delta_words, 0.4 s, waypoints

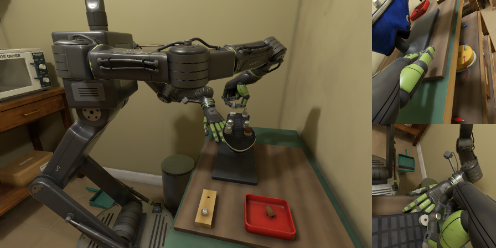R 169 228 699, 0 100 0, -64 0 77, 5, tips 18 32 106, 18 60 108, 6 44 64, -10 42 58, -22 42 52. L 106 404 805, 5 99 -15, -26 16 95, 29, tips 56 -104 74, 27 -141 100, 4 -154 102, -18 -145 97, -40 -123 85. Base. Camera 400, -1 38 93, 100 2 0

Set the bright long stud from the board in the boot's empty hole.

R left 1 down 1 near 2 tipaway 0 close 5t500503498i501495498m500500501r500500500l500500500 L left 3 down 13 away 4 tipaway 4 tipleft 2 close 15i500498497m500526521r500500500l500500500 B500500500
